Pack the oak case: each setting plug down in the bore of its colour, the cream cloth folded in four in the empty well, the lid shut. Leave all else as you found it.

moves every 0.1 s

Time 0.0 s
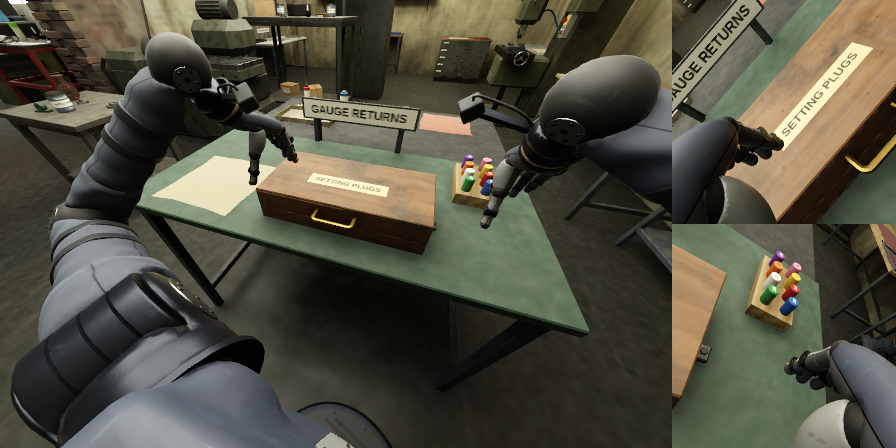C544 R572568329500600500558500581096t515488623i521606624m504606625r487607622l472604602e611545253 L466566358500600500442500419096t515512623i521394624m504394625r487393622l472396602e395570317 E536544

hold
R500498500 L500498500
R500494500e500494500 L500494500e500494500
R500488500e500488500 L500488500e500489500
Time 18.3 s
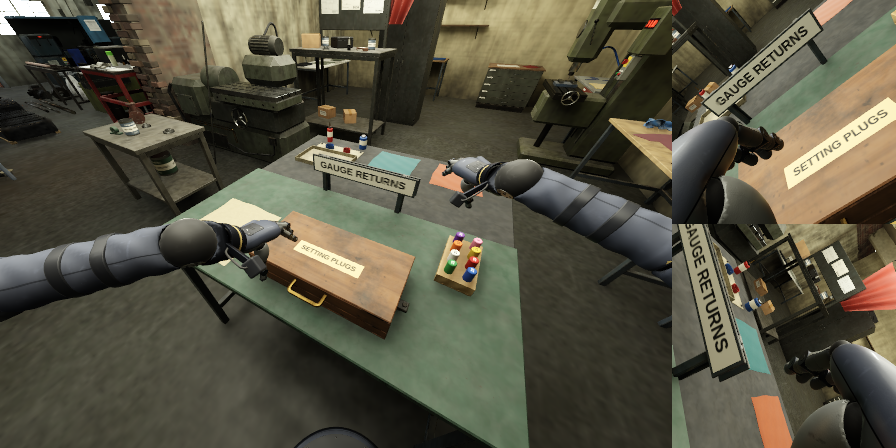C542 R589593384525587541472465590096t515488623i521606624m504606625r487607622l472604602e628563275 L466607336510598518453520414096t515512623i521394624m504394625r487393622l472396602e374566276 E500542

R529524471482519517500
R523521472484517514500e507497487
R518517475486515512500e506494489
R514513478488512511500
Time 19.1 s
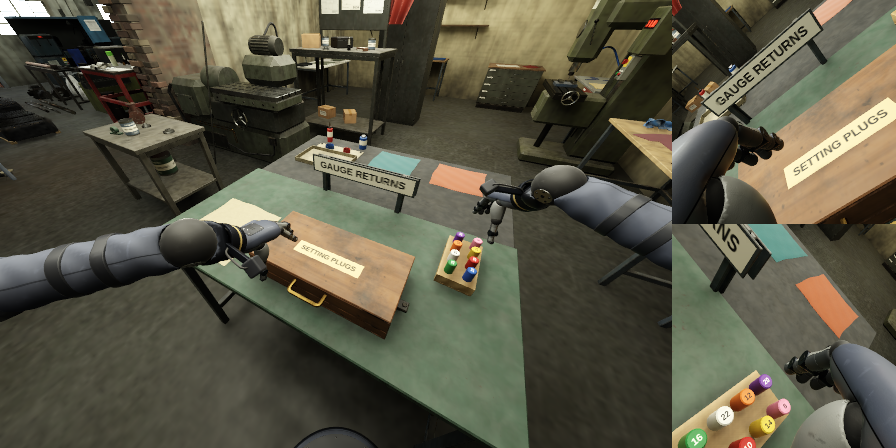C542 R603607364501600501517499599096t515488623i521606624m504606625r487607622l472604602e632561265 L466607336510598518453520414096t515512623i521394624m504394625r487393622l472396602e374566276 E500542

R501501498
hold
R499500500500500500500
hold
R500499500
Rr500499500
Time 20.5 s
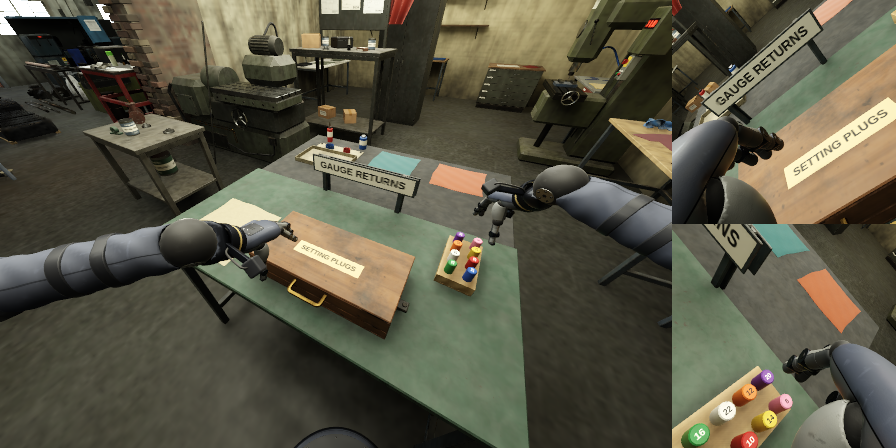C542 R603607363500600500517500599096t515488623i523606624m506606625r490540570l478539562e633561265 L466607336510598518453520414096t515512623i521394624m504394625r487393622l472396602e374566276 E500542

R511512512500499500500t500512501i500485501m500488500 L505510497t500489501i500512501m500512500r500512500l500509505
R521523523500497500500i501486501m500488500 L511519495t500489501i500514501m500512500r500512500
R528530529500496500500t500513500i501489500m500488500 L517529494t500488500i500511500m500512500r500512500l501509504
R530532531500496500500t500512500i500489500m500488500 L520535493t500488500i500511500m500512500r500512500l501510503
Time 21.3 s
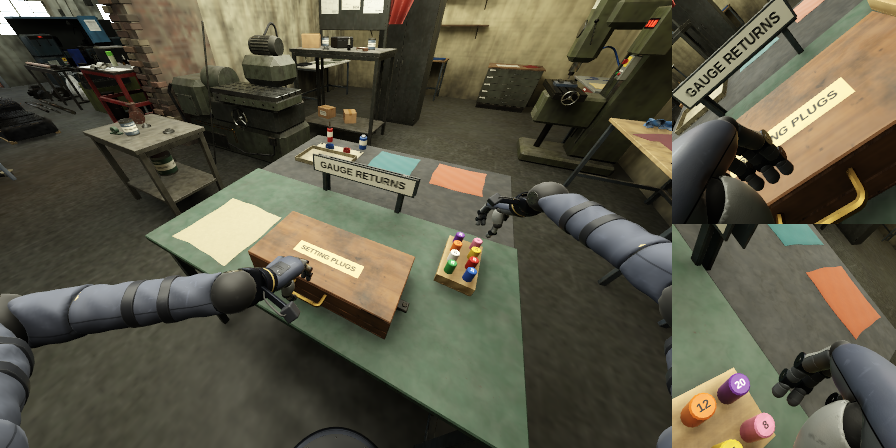C542 R624630385499600499507501600045t515517624i524576626m506577625r490540567l478539560e622571282 L477632331510598518453521414046t515484624i521424626m504423625r488423622l472421609e382582281 E500542

R519535520501497499500t500502500m501496500 L503531498t500498500i500505500m500505500r500505500l500504500
R511538512t500502499i500496499m500498499r500500499 L502526499t500497500i500502500l500503500
R505527505t499500500i500499500m500499500 L500516500t500497499i500504499
R501510501t500504500i500498500m500498500 Lt500499500i500501500l500501500
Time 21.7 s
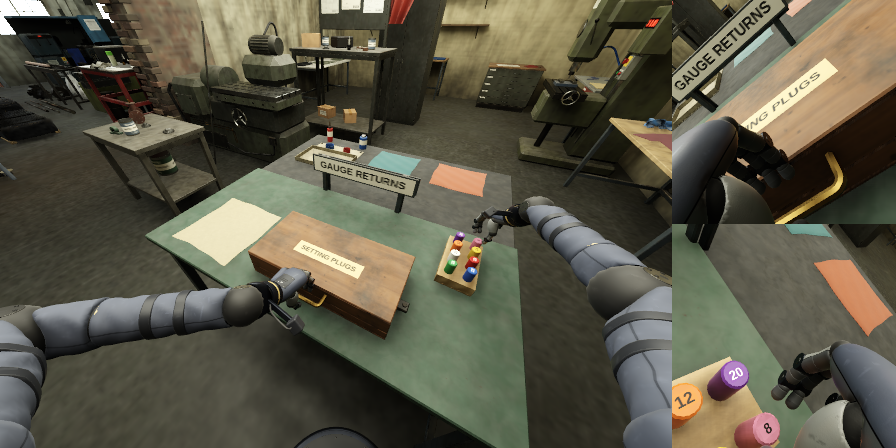C542 R630644391500600500504500600040t515519624i524573625m506574625r490540566l478539560e610579291 L478643330511598518453521414034t515478624i521429625m504428625r488428622l472426609e383588280 E500542

Rt500500501i500501500m500500501 Lt500499500
L500499499i500499500
Rt500499500m500501500 L500500500
L502509502
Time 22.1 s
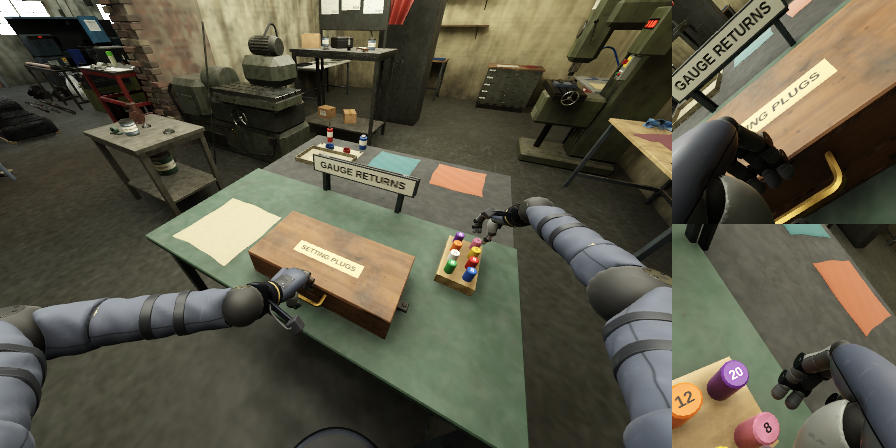C542 R630644391500600500504500600039t515520625i524574625m506574626r490540566l478539560e610579292 L478643330511598519453521414035t515478624i521429625m504428625r488428622l472426609e383588280 E500542

L504521504
L504526505500500501500
L503526505
L503519504t500498500i500502500m500500501r500503500l500502500
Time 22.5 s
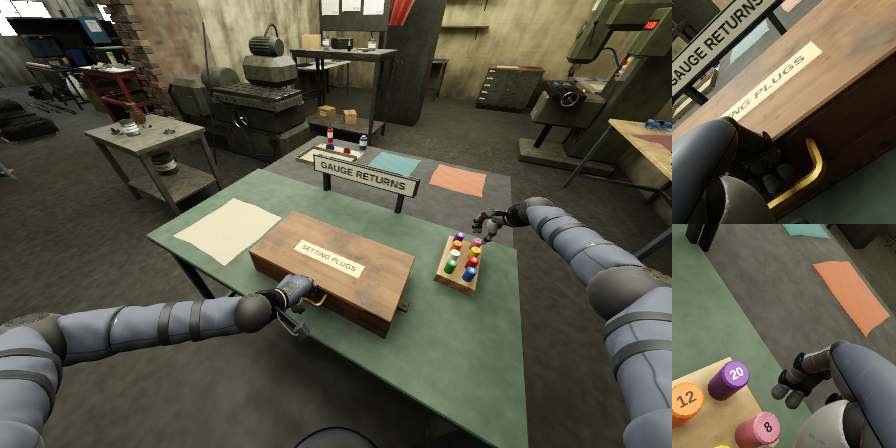C542 R630643391500600500504500600039t515520624i524574625m506574625r490540566l478539560e611579293 L480653332510597520453522415031t515478624i521429625m504435624r488428622l472426609e387593281 E500542

R501502502 L502511505t500495500i500504500m500501502r500505500l500504500
Li500504500m500503501r500505500l500505500
Lt500495500i500504500m500504500r500505500l500505500
Lt500496500i500504500m500504500r500505500l500505500
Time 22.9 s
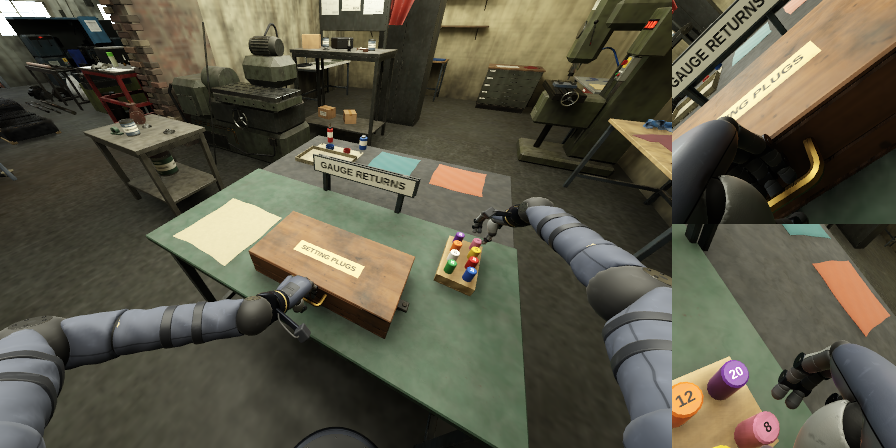C542 R630644391500600500505500600039t515520624i524574625m506574625r490540566l478539560e610579293 L480654333511597521453524415020t515472624i521434625m504441624r488434622l472432609e387595280 E500542

Lt500496500i500504500m500503501r500505500l500506500
Lt500496500i500504500m500504501r500505500l500506500
Lt500496500i500505500m500504500r500505500l500506500
R500500501 Lt500496500i500505500m500504500r500505500l500506500
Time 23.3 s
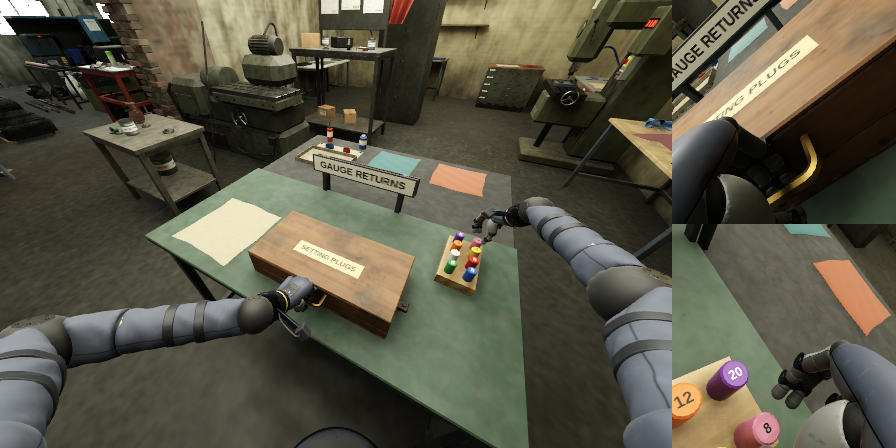C542 R630644391500600500504500600039t515520624i524574625m506574625r490540566l478539560e610579292 L480655332510598519453522415009t515467624i521439625m504448625r488441622l472439610e387595279 E500542

Lt500495500i500505500r500505500l500506500
R499499500 L500499500499500500500t499495500i500505500r500505500l501506500
R499500500 L499500500t499495500i500505500r500505500l501505500
L499499500t500495500i500505500r500504500l501501499
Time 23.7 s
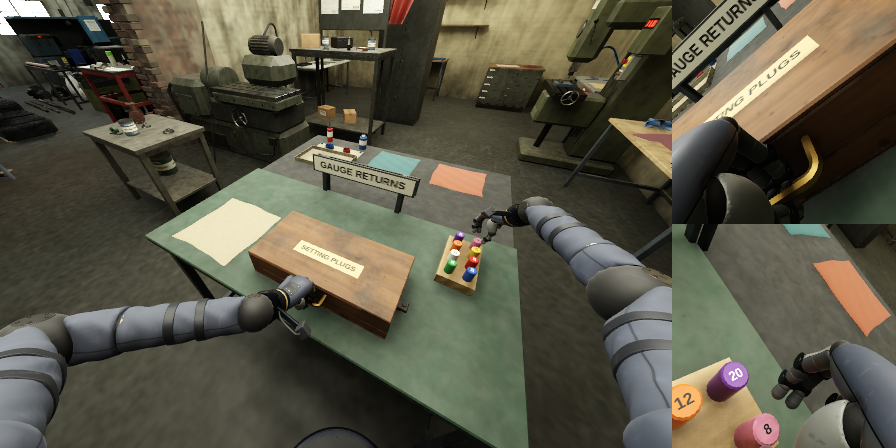C542 R629644391500600500504500600039t515520624i524574625m506574625r490540566l478539560e610579292 L480655333510598518453521414000t515463625i521445626m504449625r488447622l472444610e387594280 E500542

L501486502501500500500t500499500i500504500r500504500l501501499e499491505
L503469505502500499500t501494498i500502499m500501500r500505500l500502499
L506454511503500498500t501484494i500504497m500503498r501504498l500501500
L508445514504500498500t502476491i499506497m500504498r501504498
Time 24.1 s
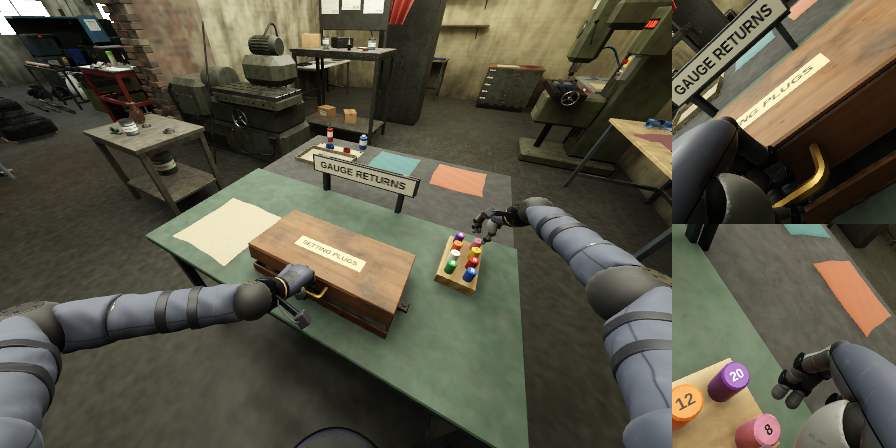C542 R630644391500600500504500600039t515520624i524574625m506574625r490540566l478539560e611579292 L481642335512597521453524415001t515466625i521449624m504450625r487449623l473445609e387589283 E500542

R501500499 L511443519504500498500i499504498l500501500e504477517
L514446524504500498500t502479492i500505498e508477520
L516450528504500498500t502481493e511479520
R501501501 L517453531504500498500e515480521
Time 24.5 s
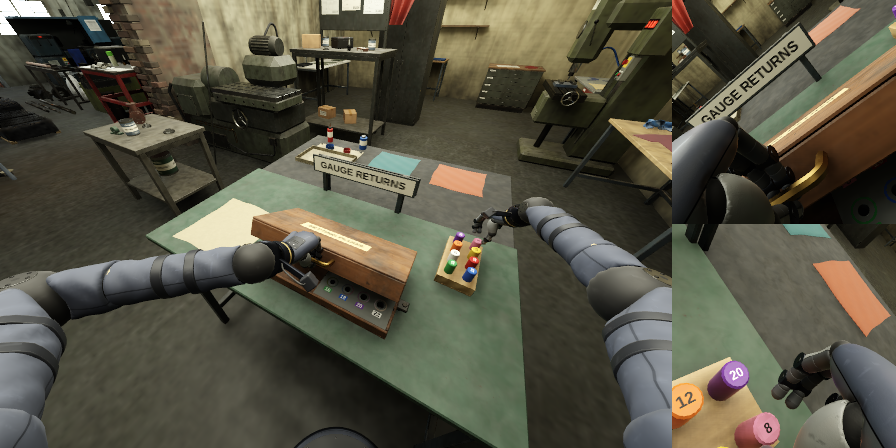C542 R630644391500600500504500600039t515520624i524574625m506574625r490540566l478539560e611579292 L487620346514595526453530417000t515462624i521450624m504452624r488450622l472445609e389580290 E500542

L519456533504499498500t502483494l501502499e518482522
L520459536504499497500e521483522
L522462539504500497500m500501499e522484521
L523466541504500498500e526486521
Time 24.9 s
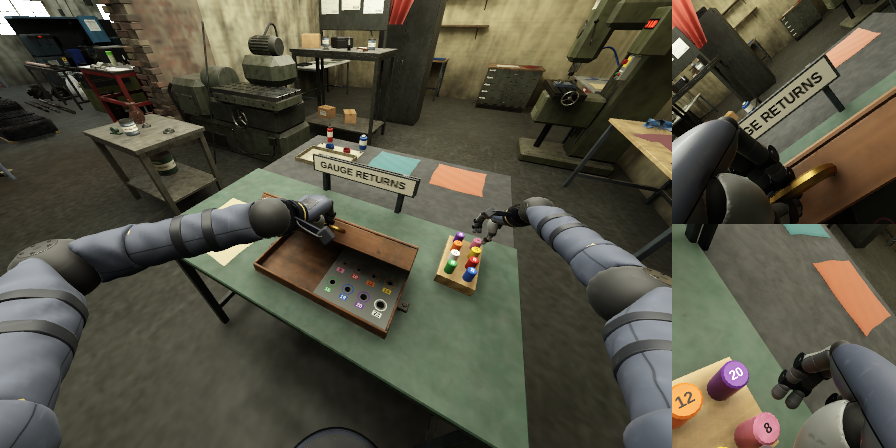C542 R630644391500600500505500600039t515520624i524574625m506574625r490540566l478539560e611579292 L496602361517593532454536419000t515460624i521450624m504452624r488451622l473445609e398572299 E500542

L524471542504499498500e528487520
L525475543504499497500
R499500500 L524479544504499497500t501486495
L525483545504499498500t502485494l500502500
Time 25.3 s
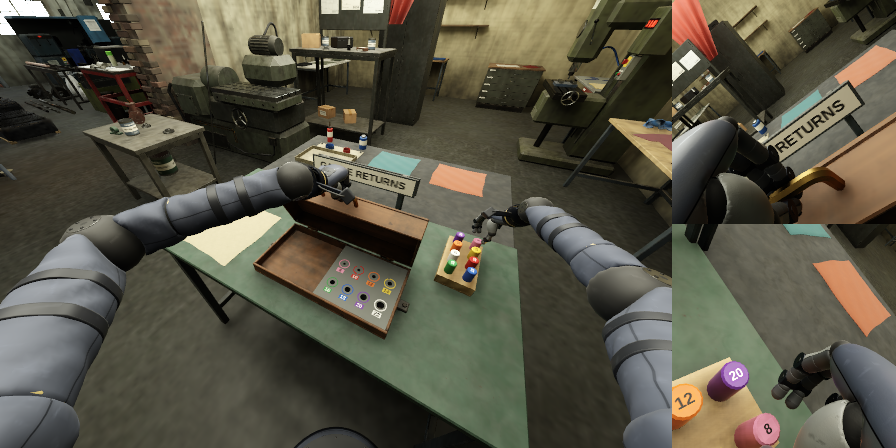C542 R629644391500600500504500600039t515520624i524574625m506574625r490540566l478539560e611579292 L506593381520591536456542421000t515460624i521450624m504452624r488451621l472444609e411568308 E500542

R500500500 L526489546504499498500r500501499
L526492547505500498500e542496513
L526497547505500498500i499504498l501503499e545495511
L526501546504499498500e550496508
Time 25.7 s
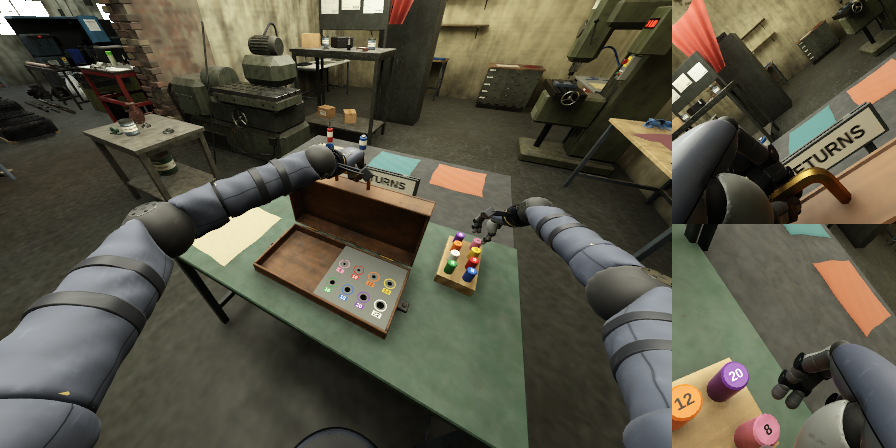C542 R630644391500600500505500600039t515520624i524574625m506574625r490540566l478539560e610579292 L517591399523589540456546423000t515459623i521449624m504452624r488452621l472444610e430566314 E500542

L523504542504499498500e552500505
L520505537504499498500e552499501
L512503523
L504500508
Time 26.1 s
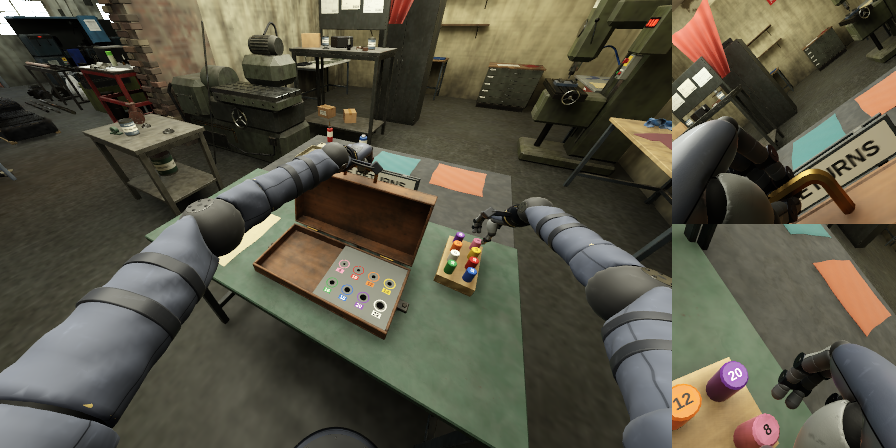C542 R629645391500600500505500600039t515520624i524574625m506574625r490540566l478539560e610579291 L525593415525587543458550424000t515459623i521449624m504452624r488451621l472443610e450565314 E500542

hold
R499498498 L499497498
hold
L500498499501500500500t502488496
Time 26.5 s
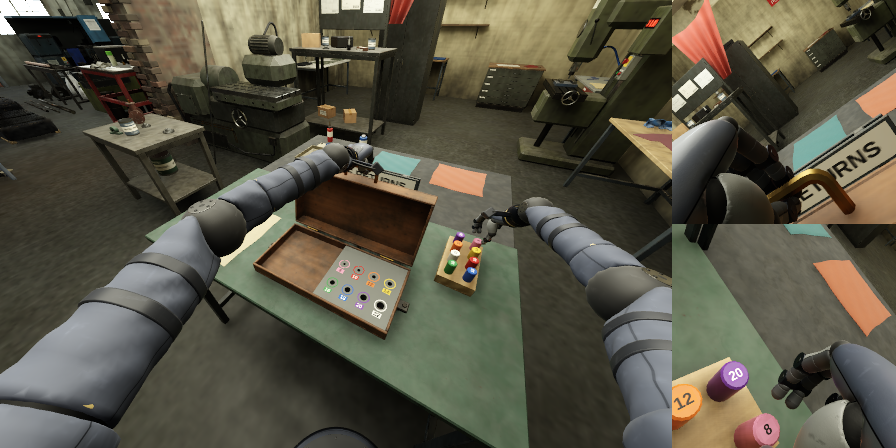C542 R630645391500600500504500600039t515520624i524574625m506574625r490540566l478539560e610579291 L526594415525586544458551425000t515459623i521449624m504452624r488451621l472443610e451565314 E500542

L499498499t501495499i500502500m500501500r500501500l500501500
L500498499t500501500i500499500m500499500r500499500l500499500
L500498499500499500500t500502500i500498500m500498500r500498500l500498500
Lt500502500i500497500m500496500r500496500l500498500
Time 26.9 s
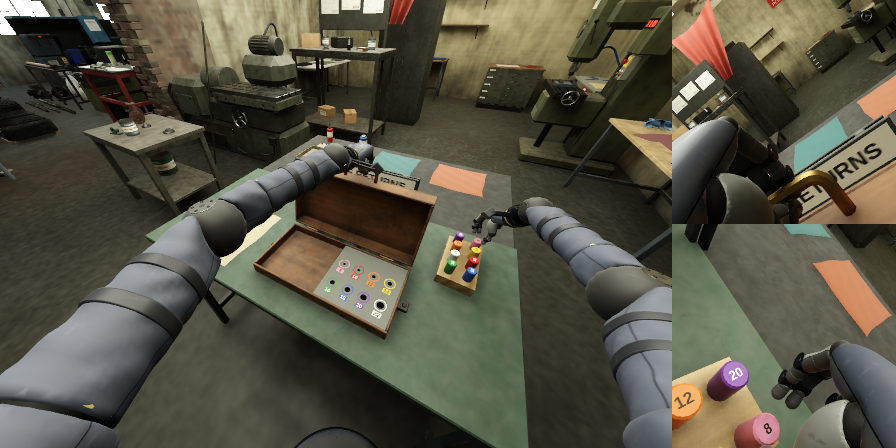C542 R630644391500600500504500600039t515520624i524574625m506574625r490540566l478539560e610579292 L526593415525586545458551425000t515462624i521448624m504450624r488449621l472442610e451565315 E500542

Lt500503499i500495500m500495500r500496500l500495500
Lt500511500i500488501m500485501r500487500l500490499
Lt500516500i500484501m500482501r500482500l500486499
Lt500512501i500487501m500485501r501487499
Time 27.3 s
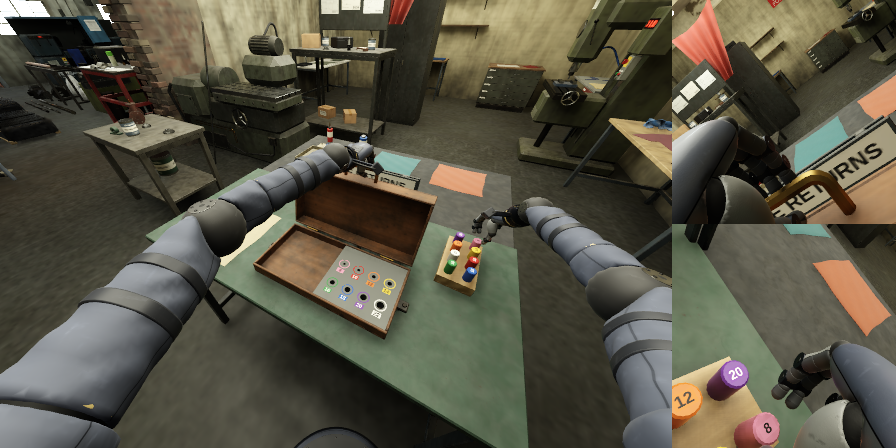C542 R630644391500600500505500600039t515520624i524574625m506574625r490540566l478539560e610579292 L526593415525586545458551425026t515474624i521433625m504434625r487433622l472429609e451565315 E500542

Lm500492501r500491500l500494500
Lt500502500i500497500
hold
L499499499
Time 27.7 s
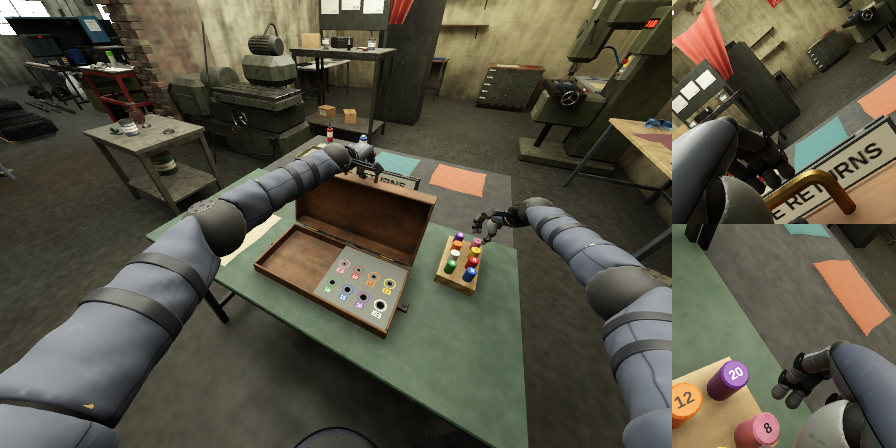C542 R630644391500600500505500600039t515520624i524574625m506574625r490540566l478539560e610579292 L526593415525586545458551425034t515477624i521429625m504429625r488427622l472426609e451565315 E500542

L496489494
L492475487
L484471480499499500500
L475477474497498501500
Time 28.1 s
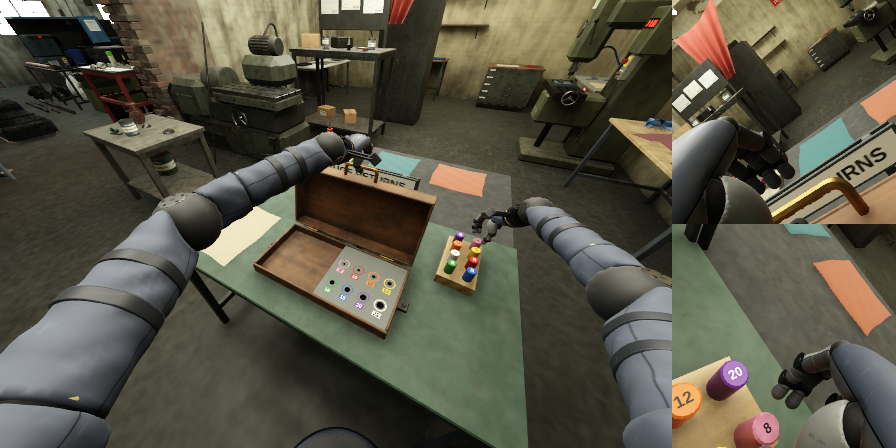C542 R630645391500600500504500600039t515520624i524574625m506574625r490540566l478539560e610579292 L521584409524586544459550424034t515478624i521428625m504429625r487427622l472426609e442562315 E500542

L466490471495496501500e452493495
L459503469494494501500
L455511468492493502500
L453512468492494502500
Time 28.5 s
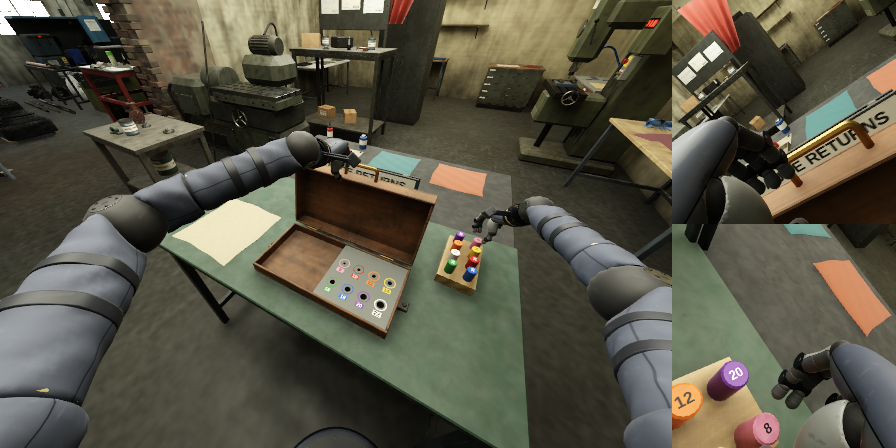C542 R630644391500600500504500600039t515520624i524574625m506574625r490540566l478539560e611579292 L503584395518590539466543416034t515478624i521428625m504429625r487427622l472426609e421561312 E500542

L453513468492494502500
L453513468491493502500e458498481
L454512468491493502500
L454512467491493503500
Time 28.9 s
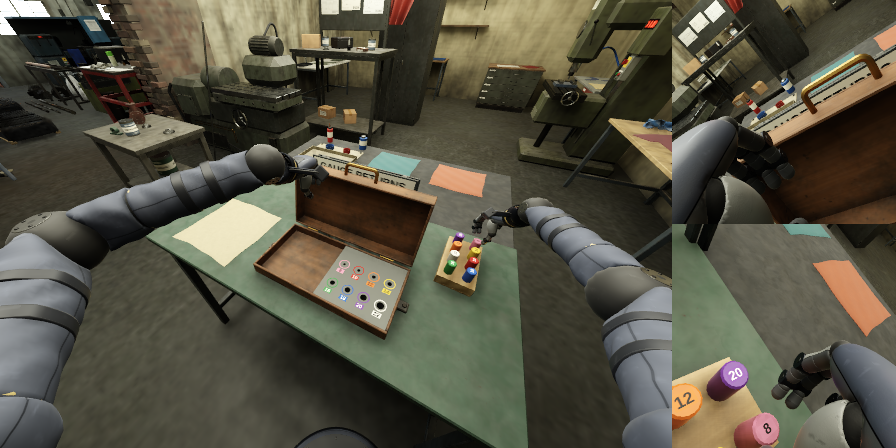C542 R630645391500600500505500600039t515520624i524574625m506574625r490540566l478539560e610579292 L482590380512595530474532409034t515478624i521428625m504429625r487427622l472426609e402563304 E500542

L454514467491494503500
L454513468492494502500
L453513468492493502500e465497470
L453512468491493502500
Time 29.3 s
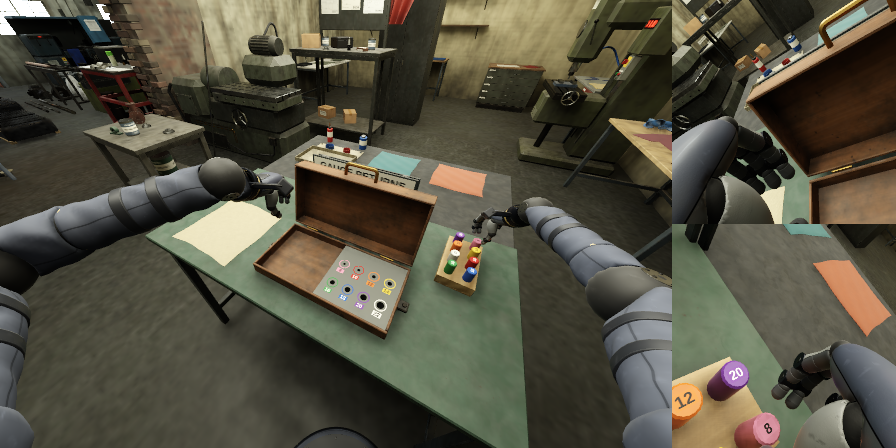C542 R630644391500600500504500600039t515520624i524574625m506574625r490540566l478539560e610579292 L461595366507598520483521404034t515478624i521428625m504429625r487427622l472426609e387562292 E500542

L453512468491493502500
L453513468492493502500
L454513468492494502500
L453512468491494503500
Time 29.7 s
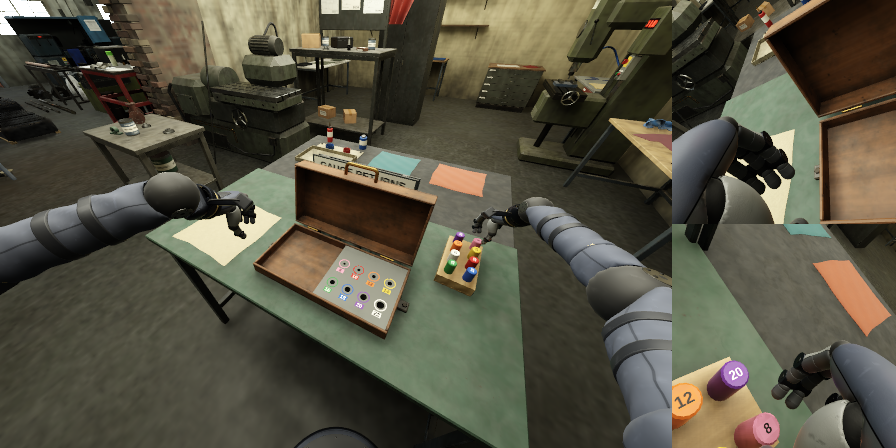C542 R630644391500600500504500600039t515520624i524574625m506574625r490540566l478539560e610579292 L441600351503600509492509401034t515478624i521428625m504429625r487427622l472426609e374562276 E500542

L453512468491493502500
L455512469492493502500
L470508479495496502500
L489503492
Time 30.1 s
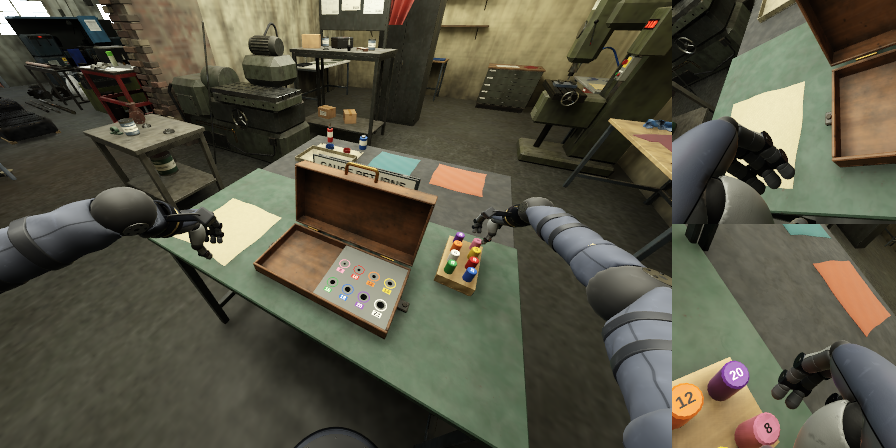C542 R630644391500600500504500600039t515520624i524574625m506574625r490540566l478539560e611579292 L425604340500600501500501400034t515478624i521428625m504429625r487427622l472426609e367561260 E500542

L500500500499500500500
hold
R501501500
R502506499
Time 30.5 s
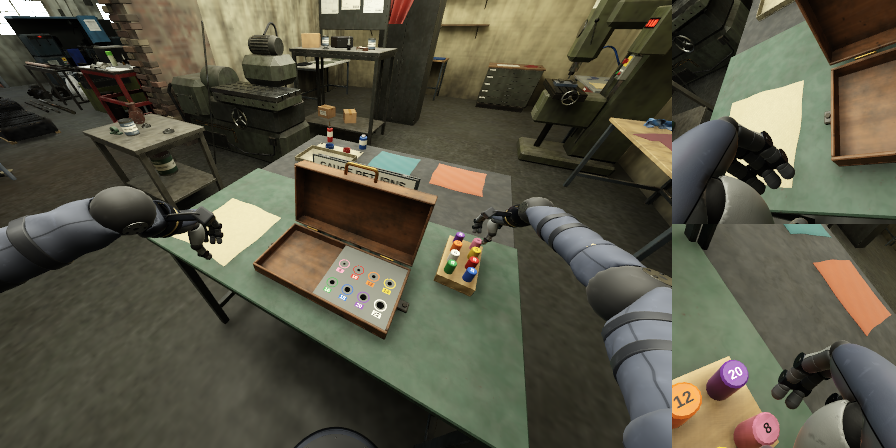C542 R630644391500600500504500600039t515520624i524574625m506574625r490540566l478539560e610579292 L425604340500600500500500400034t515478624i521428625m504429625r487427622l472426609e366561259 E500542

R503514500 L499500499
R501520502
R500522502
R501515500
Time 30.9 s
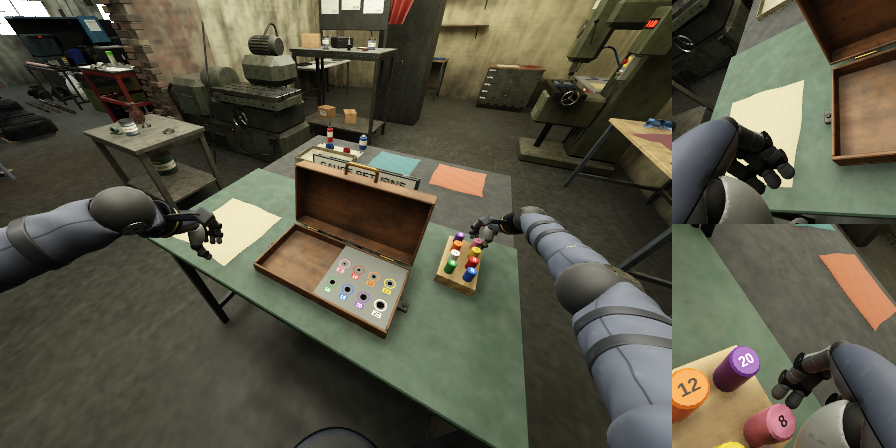C542 R631653391500600500504500600039t515520624i524574625m506574625r490540566l478539560e603583296 L425604340500600500500500400034t515478624i521428625m504429625r487427622l472426609e366561259 E500542

hold
hold
R500499499t500503500i500498500m500497500
Rt500505500i500495500m500495500
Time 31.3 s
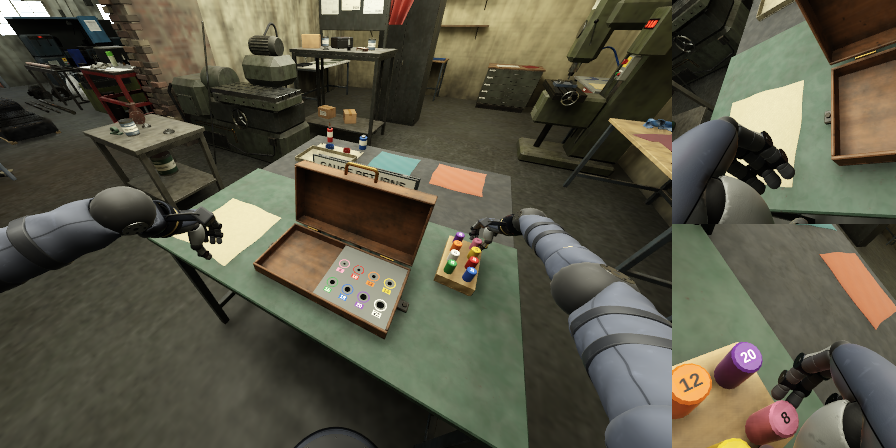C542 R631653391500600500504500600037t515521624i524573625m506572625r490540566l478539560e602583297 L425604340500600500500500400034t515478624i521428625m504429625r487427622l472426609e366561260 E500542

Rt500505500m500495500
Rt500504500i500496500m500495500
Rt500504500i500496500m500495500
Rt500504500i500496500m500495500
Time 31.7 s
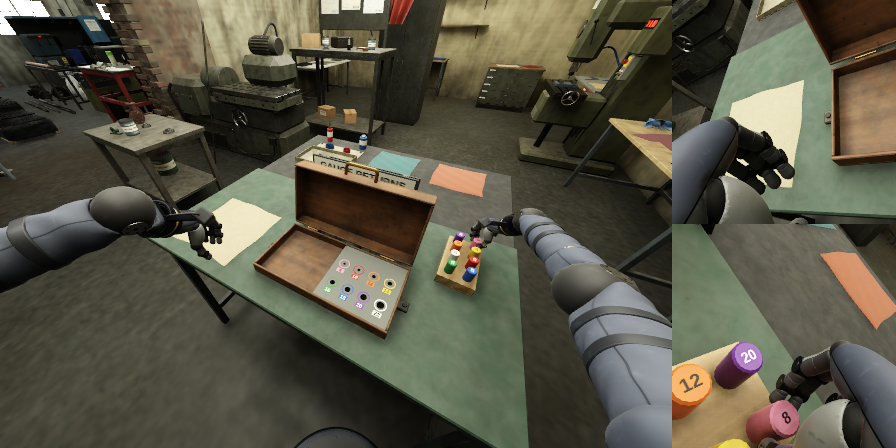C542 R631653391500600500504500600026t515526625i524567625m506566626r490540566l478539560e602583297 L425604340500600500500500400034t515478624i521428625m504429625r487427622l472426609e366561260 E500542

Rt500499500i500495500m500499500
Rt500503499i500499500m500498499
Rt501512497i499497499m500495498r500501498l501500498
Rt502520495i499494498m499492497r500500497
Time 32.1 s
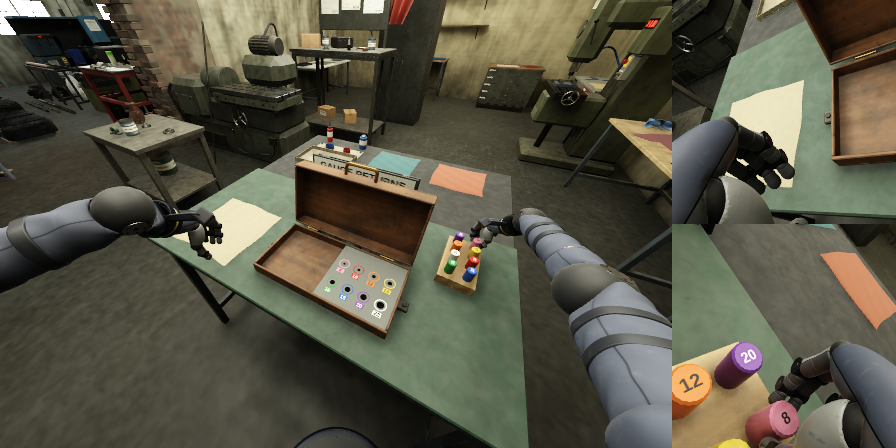C542 R631653391500600500505500600024t515527624i524566625m506565625r490540564l479539558e602583297 L425604340500600500500500400034t515478624i521428625m504429625r487427622l472426609e366561260 E500542

R500499500t501518495i499493498r500500497l501500497
R500485500t501517495i499491497m500491496r500500497
R500467500i498490497r500500497l501500498
R497454496t501518495i498489497m500491497r500500497l500500498e534475479
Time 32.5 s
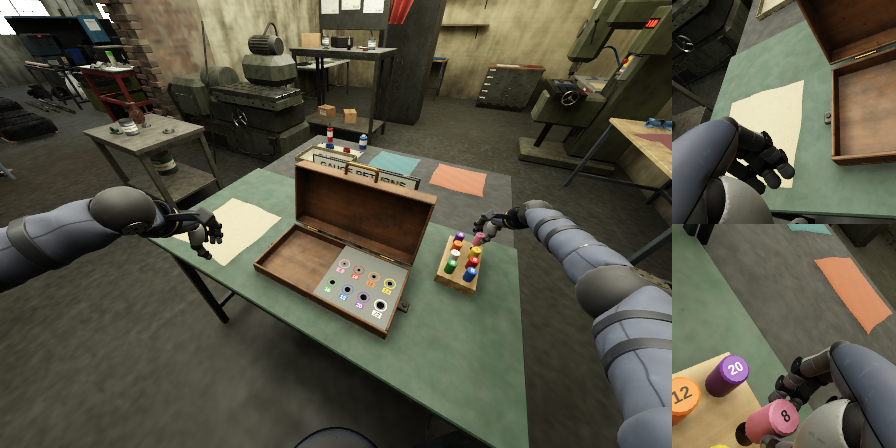C542 R631644391500600500505500600022t515528624i524566625m506564625r490540561l479539556e608580293 L425605340500600500500500400034t515478624i521428625m504429625r487427622l472426609e366561259 E500542

R491450491t501519494r500500497l500500498e535470476
R483462480l500500498e534477470 Le500497501
R474478472r500501498l500501498
R467490466
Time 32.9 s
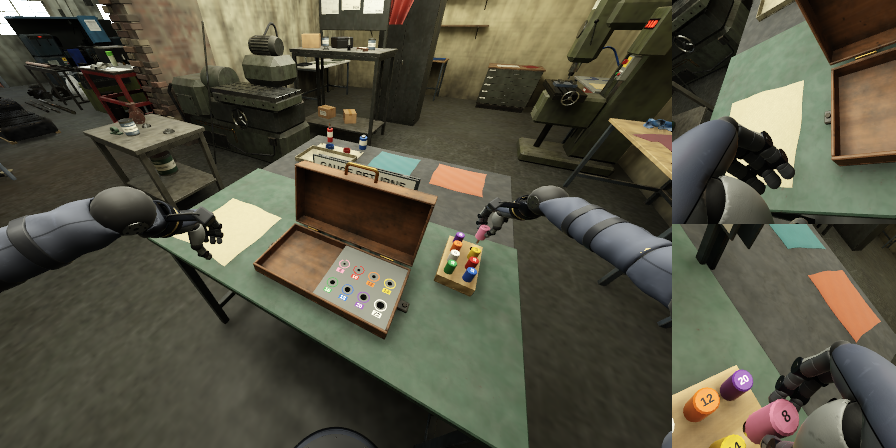C542 R622630381501600500505500600022t515529624i524566625m506564625r491541558l479540553e623570280 L425605340500600500500500400034t515478624i521428625m504429625r487427622l472426609e366560260 E500542

R464496463
R462499461m500491496r499501498l500501499 L500500500
R461500460
R461500460
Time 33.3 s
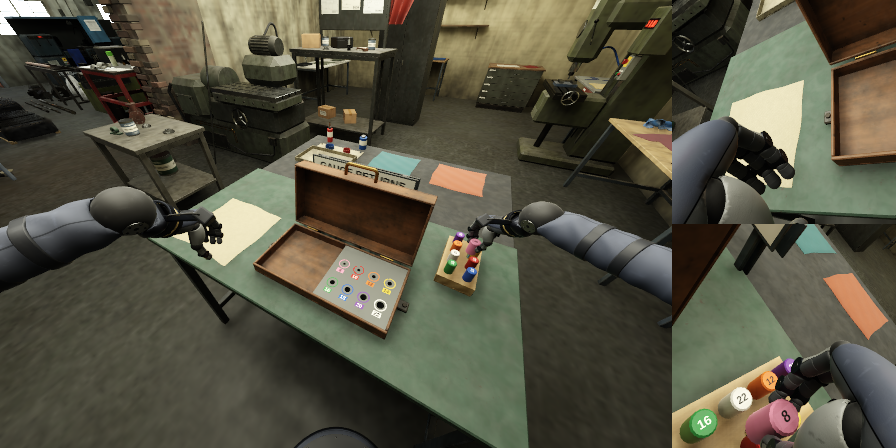C542 R606630364500600500505499600022t515529624i524566625m506564625r490542556l478541552e631568266 L425605340500600500500500400034t515478624i521428625m504429625r487427622l472426609e366560260 E500542

R461500461r500502499l500501499
R459501463
R456500467
R452500476e498501506
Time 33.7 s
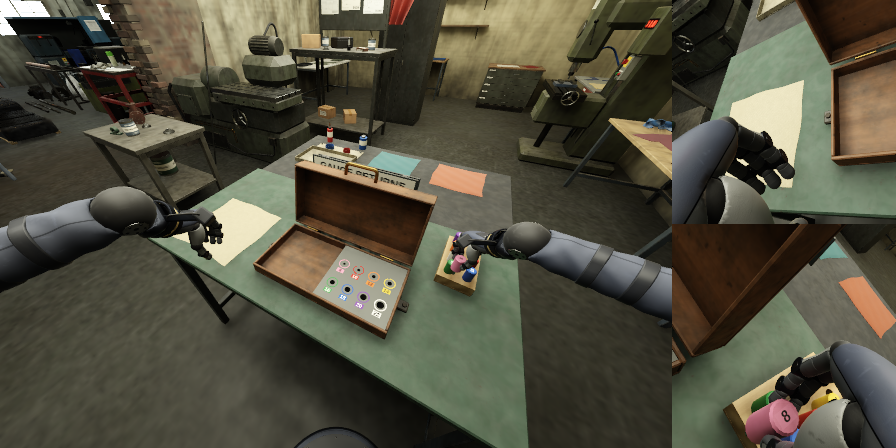C542 R587630349500600500505500600022t515529624i524566625m506564625r490543556l478542551e634567260 L425605340500600500500500400034t515478624i521428625m504429625r487427622l472426609e366560260 E500542

R449500486
R447500497
R446500508
R447500516
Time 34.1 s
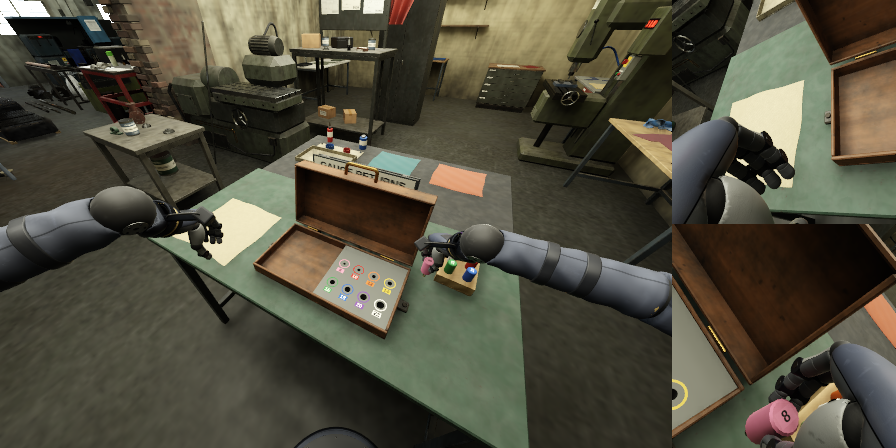C542 R564630349500600500504500600022t515529624i524566625m506564625r490543556l478542551e628571272 L425604340500600500500500400034t515478624i521428625m504429625r487427622l472426609e366560260 E500542

R449500520e468509545
R450500522
R450500523
R450500523
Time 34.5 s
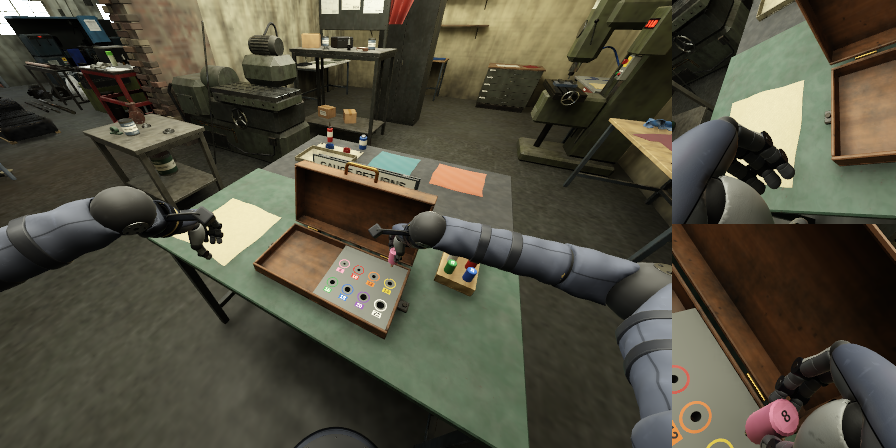C542 R542630358500600499504501600022t515529624i524566625m506564625r490543556l478542551e613575291 L425604340500600500500500400034t515478624i521428625m504429625r487427622l472426609e366560260 E500542

R451499523e457504534
R451499523e455502531
R450499522e453503527
R453506521e453506522
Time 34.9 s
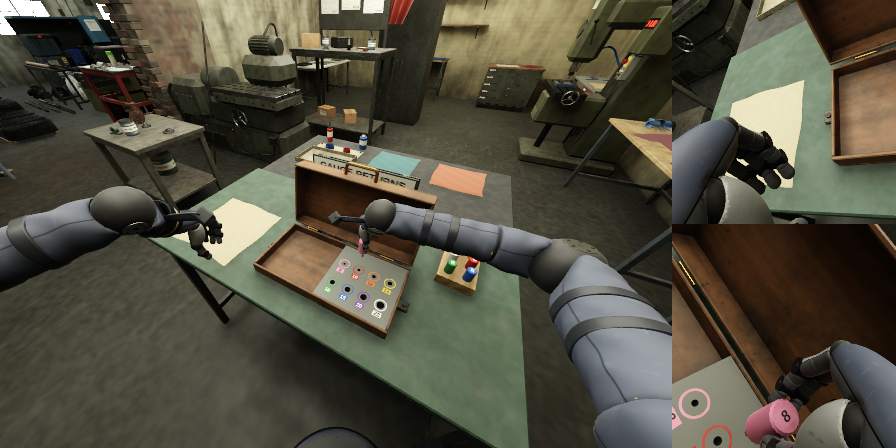C542 R520630368500600499504501600022t515529624i524566625m506564625r490543556l478542551e593577304 L425604340500600500500500400034t515478624i521428625m504429625r487427622l472426609e366560260 E500542

R457517519e455509516
R469529514
R485536507
R497531501
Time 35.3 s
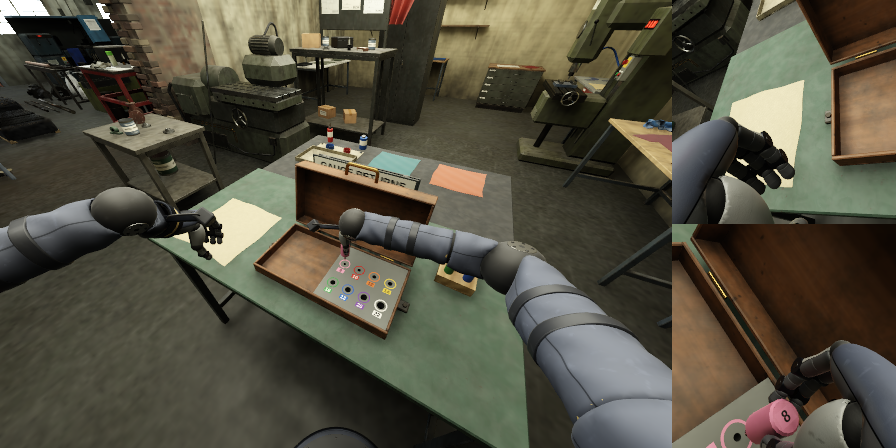C542 R509643373500600499504501600022t515529624i524566625m506564625r490543556l478542551e578583308 L425605340500600500500500400034t515478624i521428625m504429625r487427622l472426609e367560260 E500542

R501515499
hold
hold
R500500500
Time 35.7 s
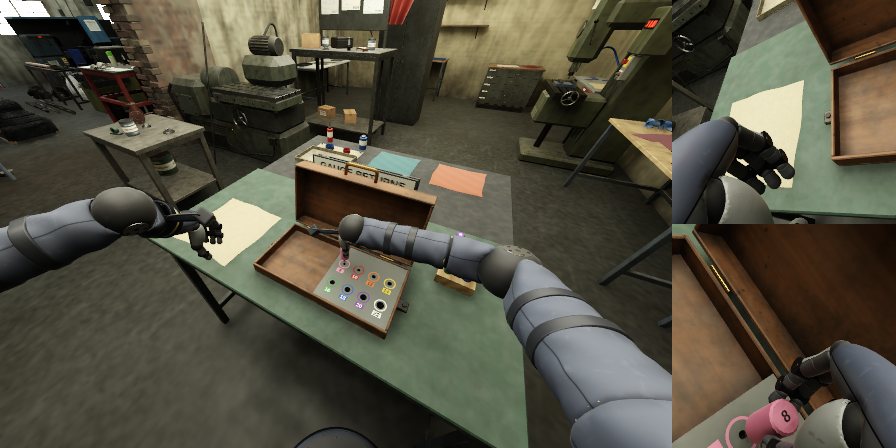C542 R508645374500600500504500600022t515529624i524566625m506564625r490543556l478542551e577585308 L425605340500600500500500400034t515478624i521428625m504429625r487427622l472426609e366560260 E500542

R500501500501500500500
R501503498502500499500
R501504497502500499500
R501505499
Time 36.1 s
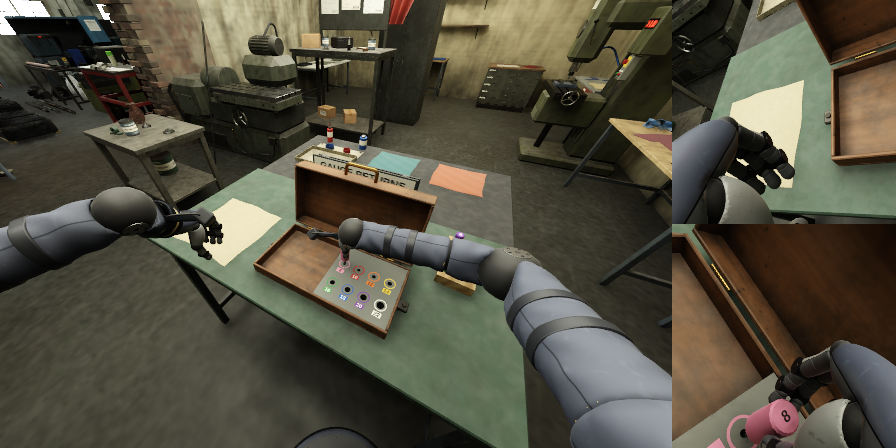C542 R508647373501600502504498600022t515529624i524566625m506564625r490543556l478542551e577586308 L425605340500600500500500400034t515478624i521428625m504429625r487427622l472426609e366560260 E500542

R500506500
R500507500
R500505500
hold
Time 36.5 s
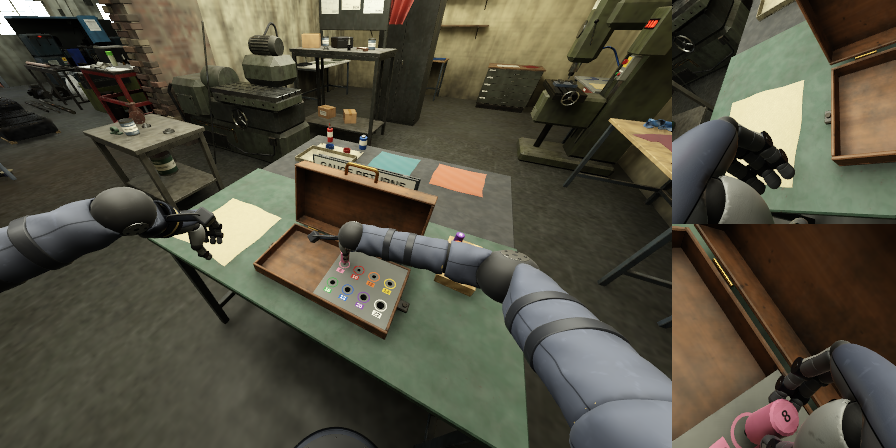C542 R509649373501600502504498600022t515529624i524566625m506564625r490543556l478542551e577587307 L425605340500600500500500400034t515478624i521428625m504429625r487427622l472426609e366560260 E500542

hold
R500505500
R500510500
R500512500
